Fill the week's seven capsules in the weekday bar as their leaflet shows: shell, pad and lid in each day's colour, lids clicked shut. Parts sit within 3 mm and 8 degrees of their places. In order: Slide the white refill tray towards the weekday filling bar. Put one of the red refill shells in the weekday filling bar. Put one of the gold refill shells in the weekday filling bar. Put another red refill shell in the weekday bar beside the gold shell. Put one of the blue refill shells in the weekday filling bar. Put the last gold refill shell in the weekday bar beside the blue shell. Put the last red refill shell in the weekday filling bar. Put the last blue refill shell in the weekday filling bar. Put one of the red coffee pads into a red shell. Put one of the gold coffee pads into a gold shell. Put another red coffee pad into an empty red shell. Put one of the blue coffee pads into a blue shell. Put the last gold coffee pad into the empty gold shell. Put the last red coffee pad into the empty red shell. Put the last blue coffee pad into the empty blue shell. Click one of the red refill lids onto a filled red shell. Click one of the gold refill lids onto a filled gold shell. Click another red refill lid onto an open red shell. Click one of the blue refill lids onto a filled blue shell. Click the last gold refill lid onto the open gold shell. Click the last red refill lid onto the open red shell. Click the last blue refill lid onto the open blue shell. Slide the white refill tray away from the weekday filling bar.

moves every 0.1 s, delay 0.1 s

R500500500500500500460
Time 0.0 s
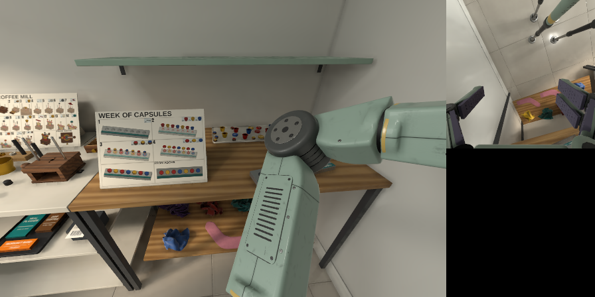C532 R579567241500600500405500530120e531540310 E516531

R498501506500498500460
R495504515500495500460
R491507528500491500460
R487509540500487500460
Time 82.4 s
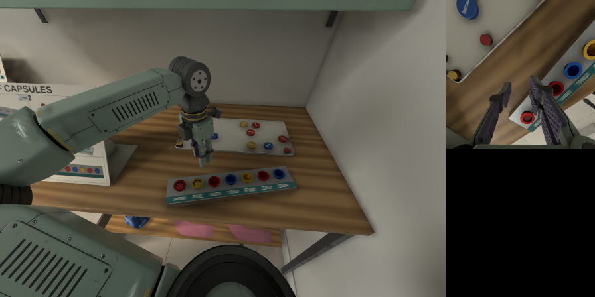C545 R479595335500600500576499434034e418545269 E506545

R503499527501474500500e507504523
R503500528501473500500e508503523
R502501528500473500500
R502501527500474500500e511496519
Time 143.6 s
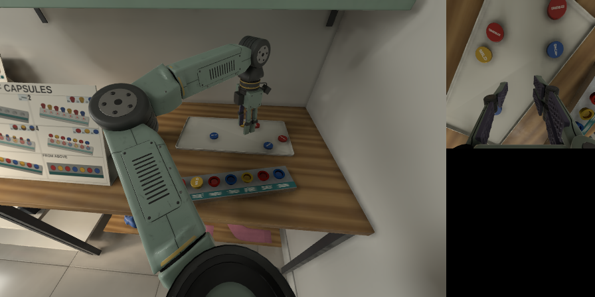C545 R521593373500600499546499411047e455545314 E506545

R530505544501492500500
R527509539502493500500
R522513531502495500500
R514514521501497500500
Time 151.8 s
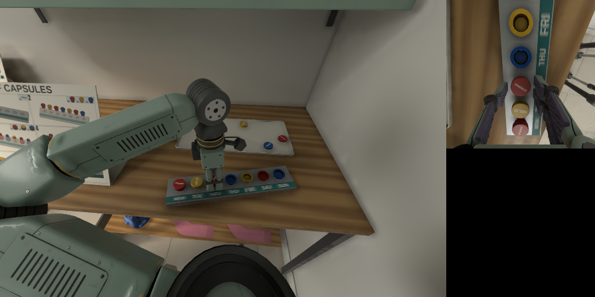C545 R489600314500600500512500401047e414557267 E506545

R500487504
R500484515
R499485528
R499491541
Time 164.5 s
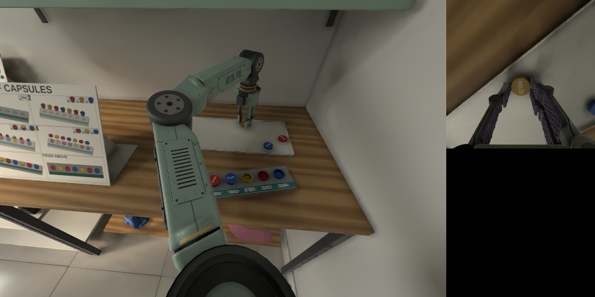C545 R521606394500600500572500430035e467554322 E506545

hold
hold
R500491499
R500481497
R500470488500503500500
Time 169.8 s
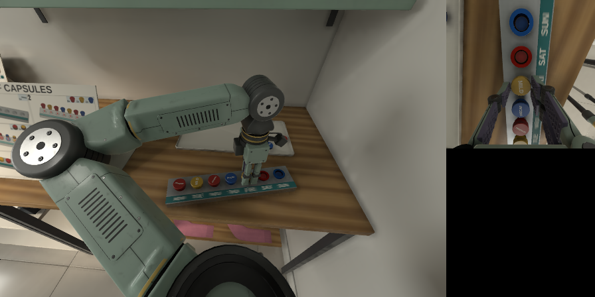C545 R515600318500600500512500401045e429552294 E506545

R500499500
R501492501
R503485504500501500500
R512484514500503500500
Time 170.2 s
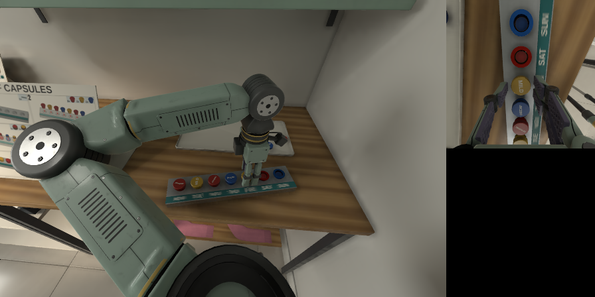C545 R515598318500600500512500401047e429551294 E506545

R522486526500505500500
R530492536500508500500
R534497542500509500500
R536500544500509500500
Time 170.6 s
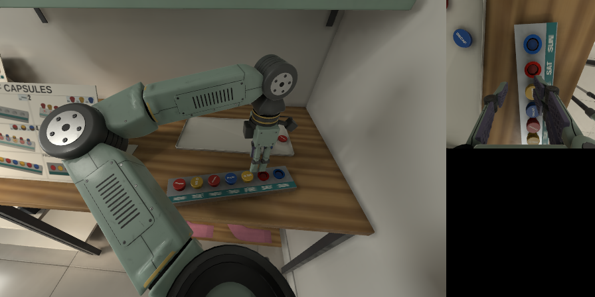C545 R525593330500600500503500400047e442548306 E506545

R536500545501509500500
R537500545501509500500
R536501544501509500500
R535502543502509500500
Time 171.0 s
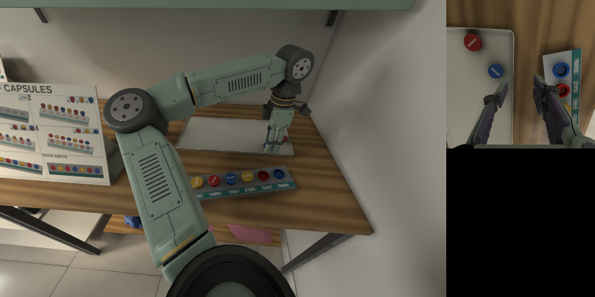C545 R541593348500600499490499400047e461549318 E506545

R535503543502508499500
R532507539501507499500
R526512532501506500500
R517515521502505500500
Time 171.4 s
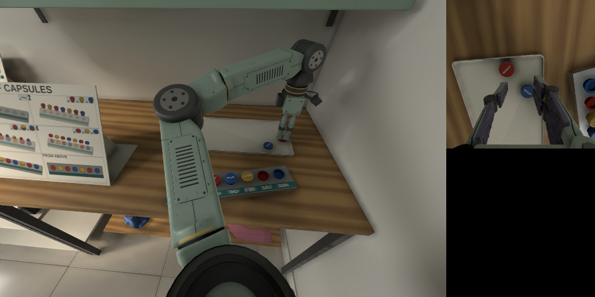C545 R555595365500600499479499402047e478552325 E506545

R509514512
R503508505501501499500
hold
hold
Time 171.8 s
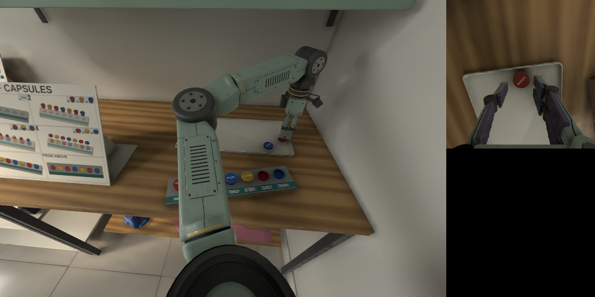C545 R559599369500600500475500403047e481554326 E506545

R500505499500502500500
R501511498500504500500
R501514498500504500500
R500513499
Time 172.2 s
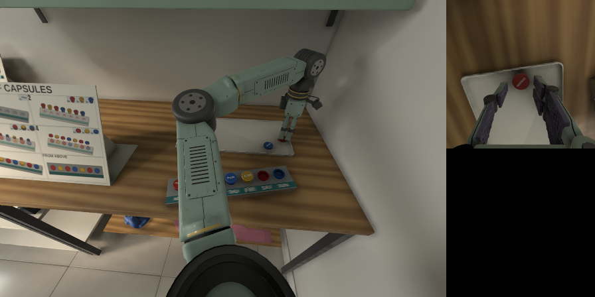C545 R559602368500600500472500404047e480556327 E506545

R500510500
R500507500
R500504500
R500502500
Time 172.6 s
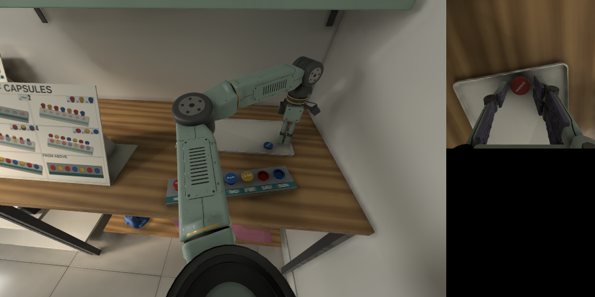C545 R559606368500600500471500404047e479557327 E506545

R500501500
R500501500500501500460
R500500500500501500460
R500500500500500500460
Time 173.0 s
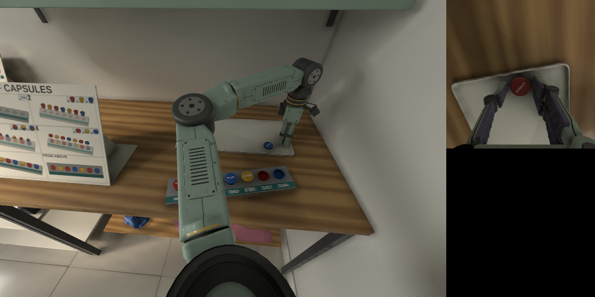C545 R559607368500600500470500405043e479558327 E506545

R500500500500500500460
hold
hold
hold
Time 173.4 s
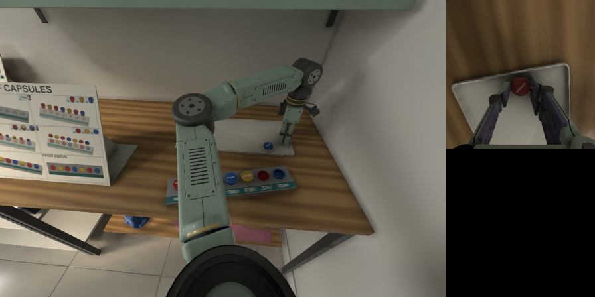C545 R559606368500600500470500405035e479558327 E506545

hold
hold
hold
R500492500
R499483498500499500500
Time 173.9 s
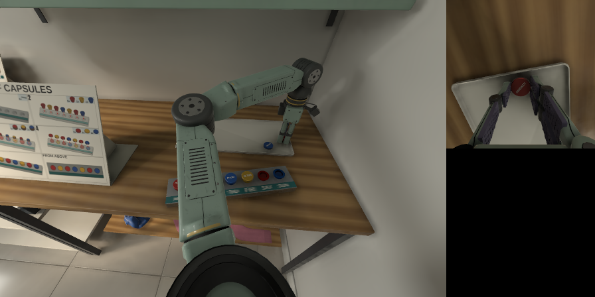C545 R559606368500600500470500405035e479557327 E506545

R495472491500498500500
R490468484500496500500
R483474473500493500500
R478484463500491500500
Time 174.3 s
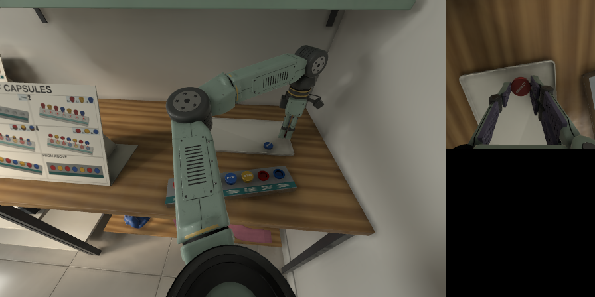C545 R556595364500600501474501403035e474551324 E506545

R475493458500490500500
R474498455499489500500
R473500454498489500500
R472500455498489501500
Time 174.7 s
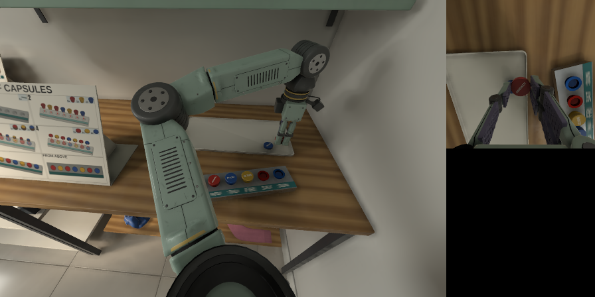C545 R545592346501600502489502401035e458547316 E506545

R473501455498489501500
R474502456499490500500
R477502461499491500500
R481503468499492500500
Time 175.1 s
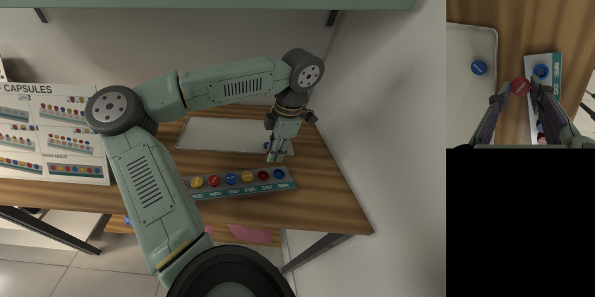C545 R533592327500600502504502400035e445545306 E506545

R487505478499494500500
R492505486499496500500
R496503493
hold
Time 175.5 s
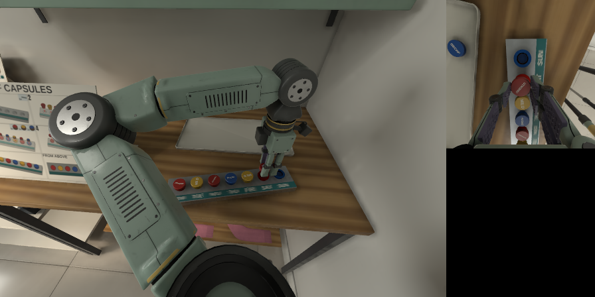C545 R528594319500600501512501401035e440545302 E506545

hold
hold
hold
R500505501
R500511501
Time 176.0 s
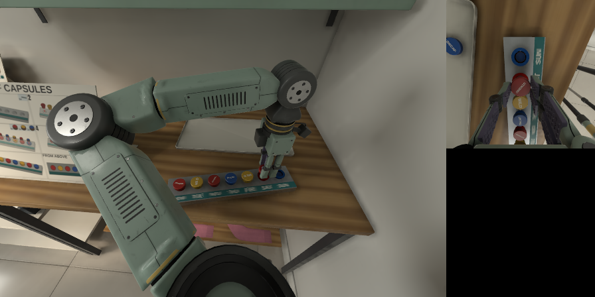C545 R528594319500600501512500401035e440546302 E506545

R500512500
R500510500
R500508500
R500507500
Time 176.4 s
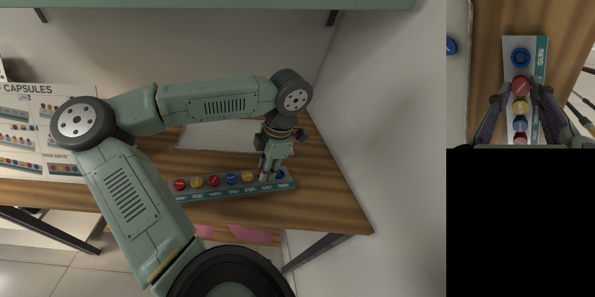C545 R528599319500600501512500401035e439547303 E506545

R500506500
R500506500
R500509500
R500511500
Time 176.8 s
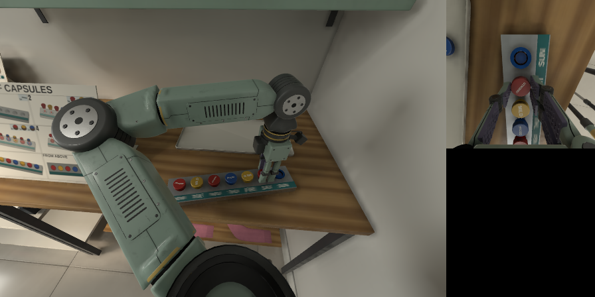C545 R528600319500600501512501401035e439548303 E506545

R500513500
R500514500
R500514500
hold
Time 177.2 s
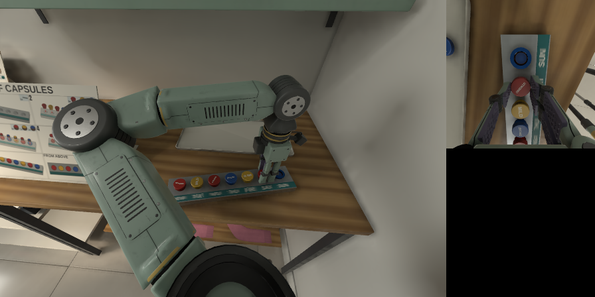C545 R528601319501600501512501401035e439548304 E506545

R500510500
R500505500
R500502500
R500499500
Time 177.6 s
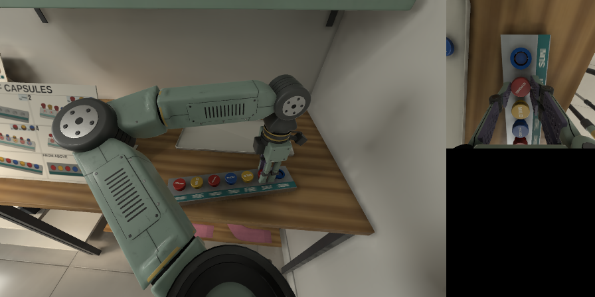C545 R528600319500600501512501401035e439548303 E506545

R499497500
R499496500
hold
hold
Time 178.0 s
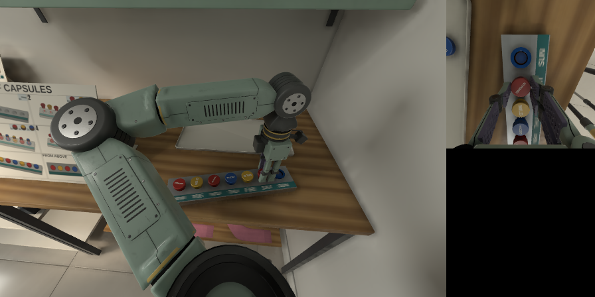C545 R528599319500600501512501401035e439548303 E506545

hold
R500502500
R500503500500500500512
hold
hold
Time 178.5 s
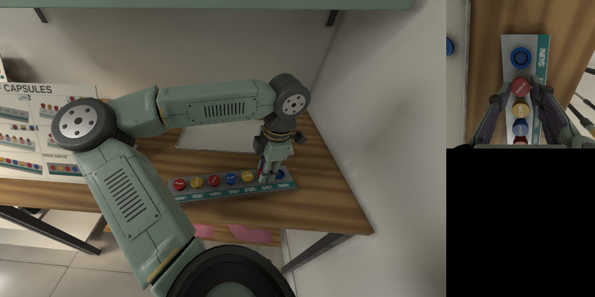C545 R528600319500600501512500401040e439548303 E506545

hold
R501499500
R501493501
R501486505500501500500
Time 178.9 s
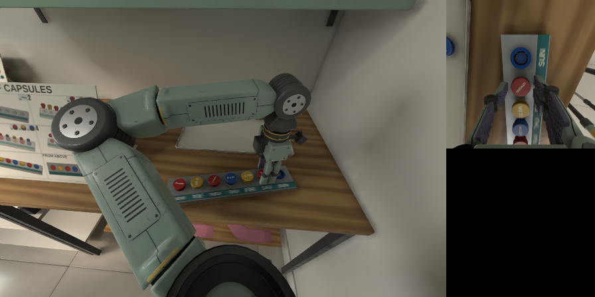C545 R528599319500600501512501401047e439547303 E506545

R505483517500503500500
R510486532500505500500
R514492544500506501500
R516497550500507501500
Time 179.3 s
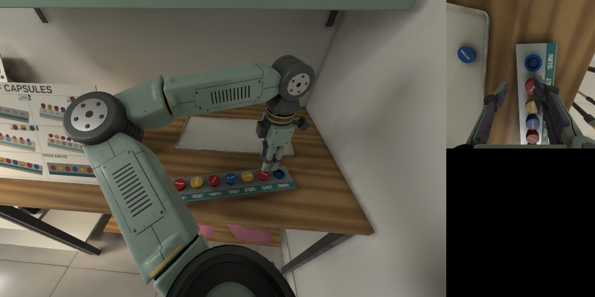C545 R532593331500600500506500400047e446546308 E506545

R517500553500508500500
R516503552501508500500
R515508547501507500500
R512513538501506500500
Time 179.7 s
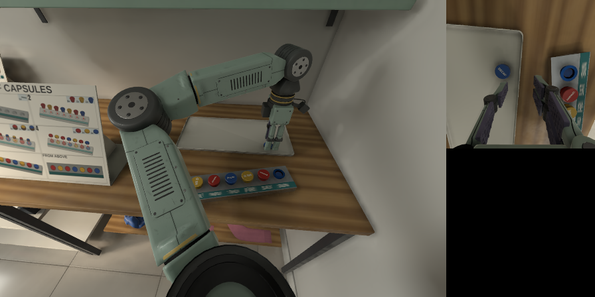C545 R539594352500600499495499400047e458549317 E506545

R507514525
R504513514501502500500
R502508506
hold
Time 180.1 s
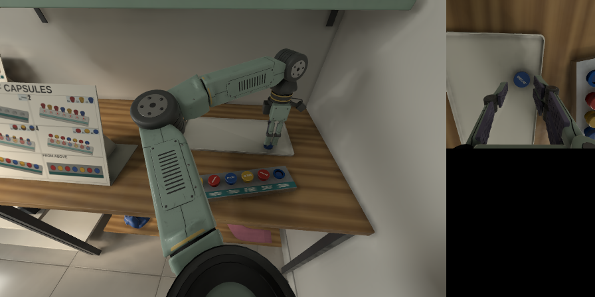C545 R541599360500600499491499400047e462552320 E506545

hold
R500500499501500499500
hold
hold
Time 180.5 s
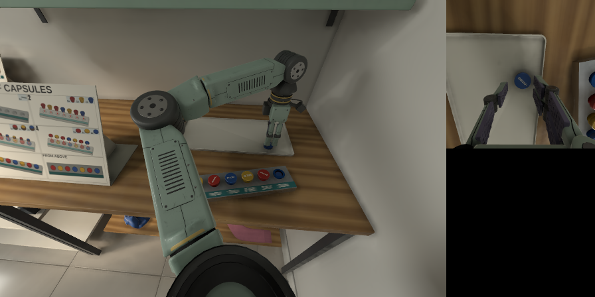C545 R542599359500600500491500400047e461553320 E506545

R500505499500500500496
R500510498
R500513497
R500513498
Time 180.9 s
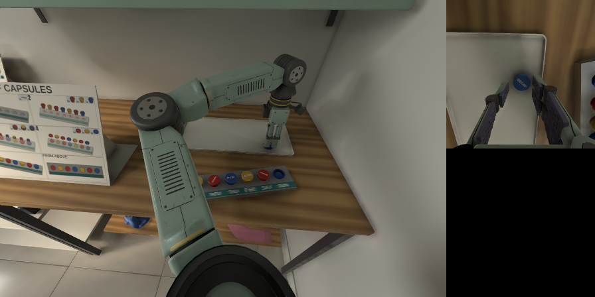C545 R542603359500600500491500400043e461554320 E506545

R500510499
R500507500
R500504500
R500502500
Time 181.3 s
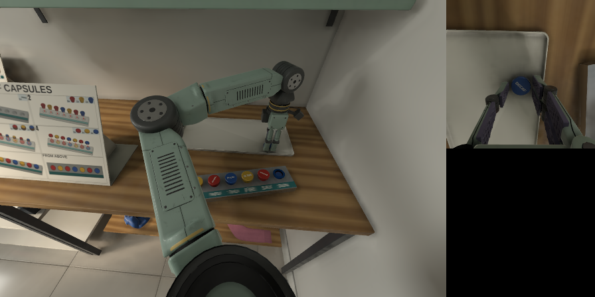C545 R542606358501600500491500400043e460556320 E506545

R500501500
R500501500500500500460
R500500500500500500460
R500500500500500500460
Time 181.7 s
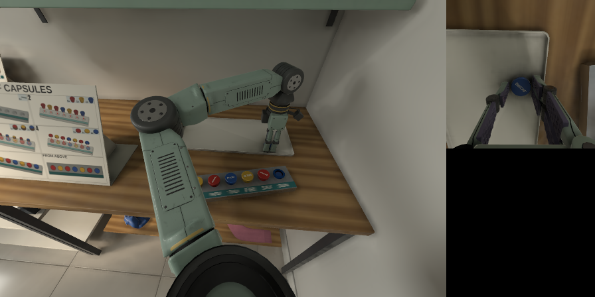C545 R542606358500600500491500400036e460556320 E506545

R500500500500500500464
R500500500
hold
hold
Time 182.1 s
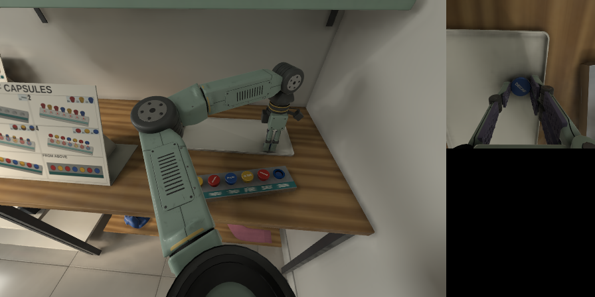C545 R542606358500600500491500400035e460556320 E506545

hold
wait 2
R500492499
R500482497
R500472490500498500500
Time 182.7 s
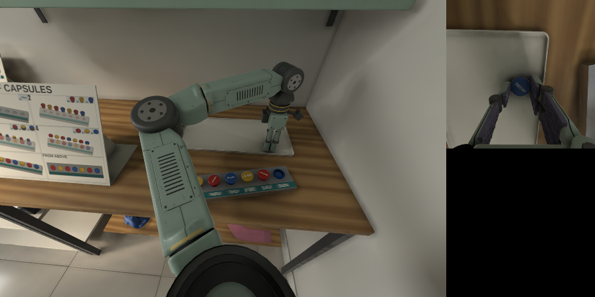C545 R542604358501600500491500400035e460554320 E506545

R500467479500497500500
R500473465500495501500
R500484455499493501500
R500494450499492500500
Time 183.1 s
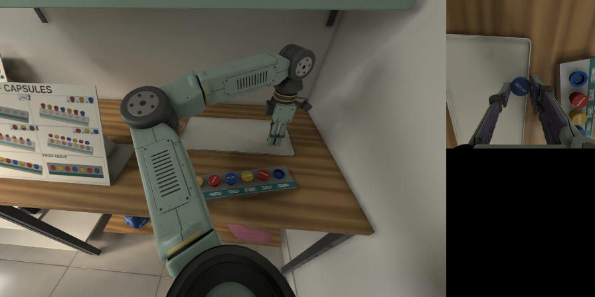C545 R541593347500600501497501400035e457547315 E506545

R500500450499492500500
R500502452499492500500
R500503460499493500500
R500505473
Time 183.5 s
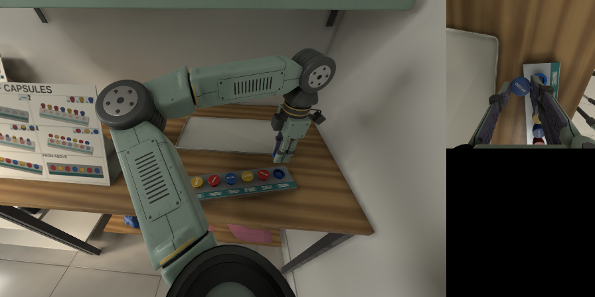C545 R541592327500600501508501400035e452543311 E506545

R500505483499497500500
R500503492
R500501497
hold
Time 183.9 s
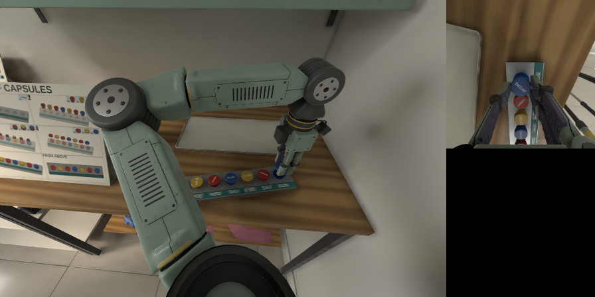C545 R541594321500600501512501401035e452542310 E506545

hold
R500506500
R500511500
R500513500
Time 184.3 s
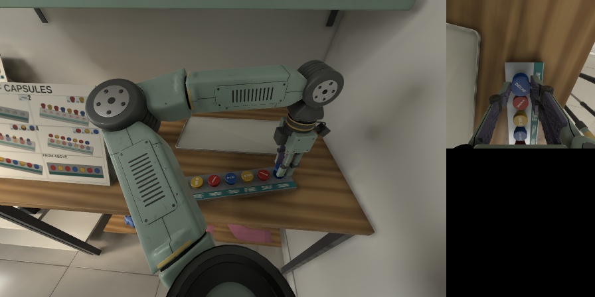C545 R541596320500600500512500401035e452543310 E506545

R500511501
R501508501
R501506500
R500506500
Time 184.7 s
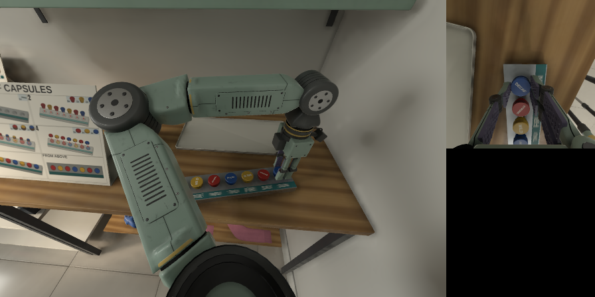C545 R541600321500600500512500401035e452545311 E506545

R500506500
R500509500
R500512500
R500513500
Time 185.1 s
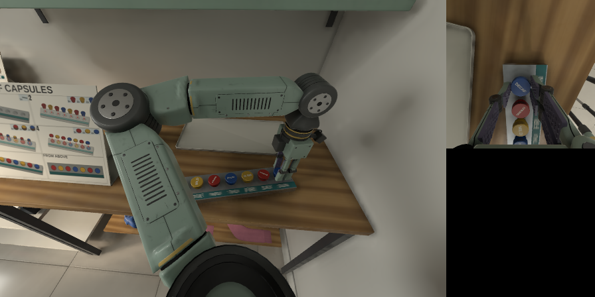C545 R541601321500600501512501401035e452545311 E506545

R500514500
R500515500
R500514500
R500510500
R500506500
R500502500
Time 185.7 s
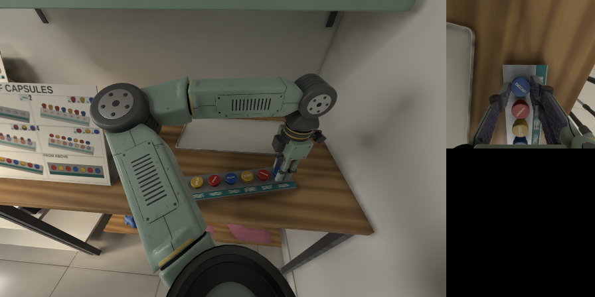C545 R541601321500600501512501401035e452545311 E506545

R499499500
R499498500
R499497500
hold
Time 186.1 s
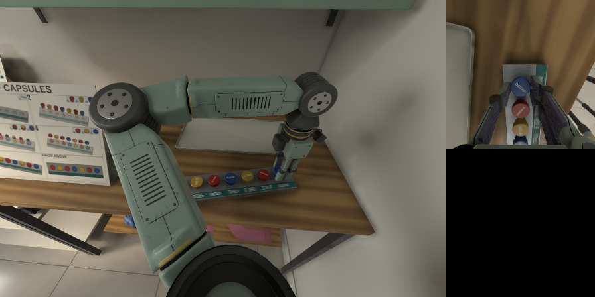C545 R541600321500600500512500401035e451545311 E506545

hold
hold
R500501500
R500502500500500500512
R500502500
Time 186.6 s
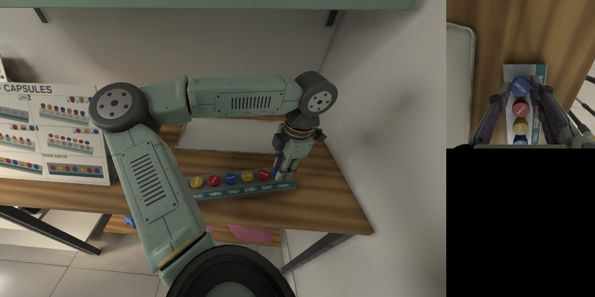C545 R541600321500600500512500401035e451545311 E506545

hold
hold
hold
R500494501
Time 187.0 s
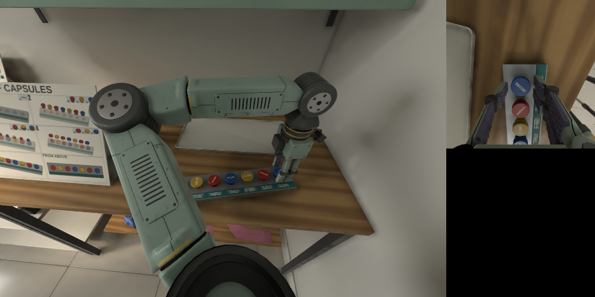C545 R541600321500600500512500401047e451545311 E506545

R499488504500501500500
R495487514500504500500
R491490527500506500477
R486495540500509500500
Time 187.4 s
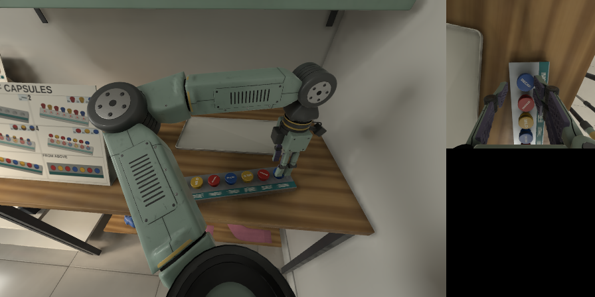C545 R539595327500600500507500400046e451545311 E506545

R484500547500511500500
R485505545500510500500
R487510538500509500500
R492511525501506500500
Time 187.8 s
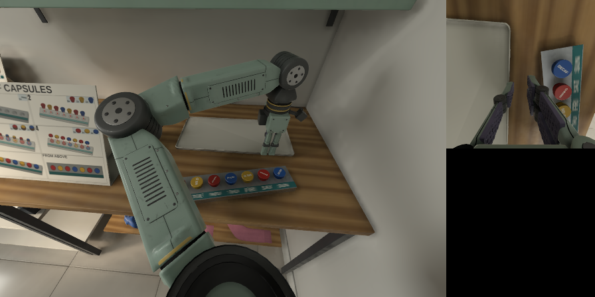C545 R533597345501600499492499400024e450551313 E506545

R496511514501503500500
R499507505
hold
hold
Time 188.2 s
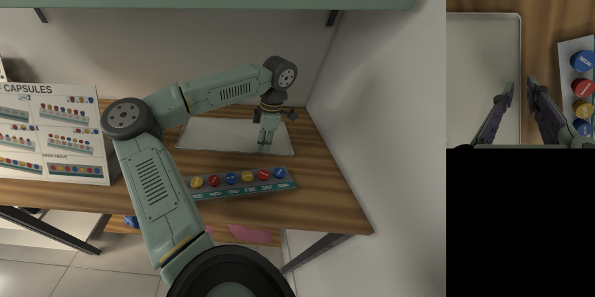C545 R532600349501600500489500401024e450553314 E506545

R500500500
R500501500
R500505500
R500510500
R500513500
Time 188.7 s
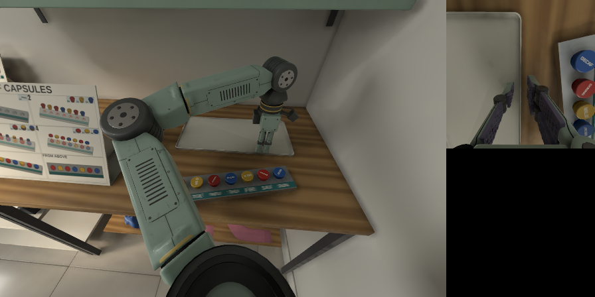C545 R532601349501600500490500401024e449554314 E506545

R500513500
R500510500
R500507501
R500505500
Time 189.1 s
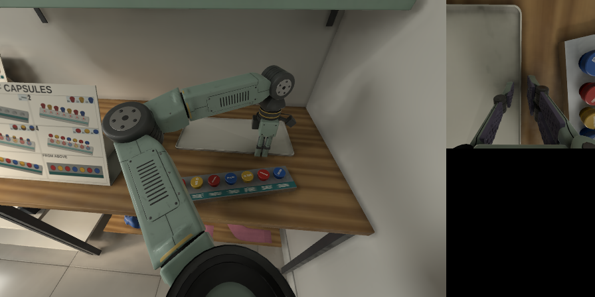C545 R532606349500600500490500401024e449556314 E506545

hold
R500501500
hold
R500500500500500500476
hold
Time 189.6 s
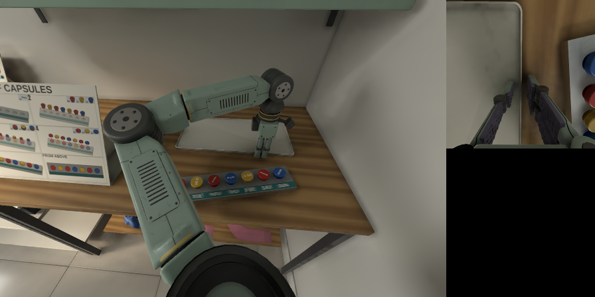C545 R532607349501600500490500401024e449557314 E506545

hold
hold
hold
hold
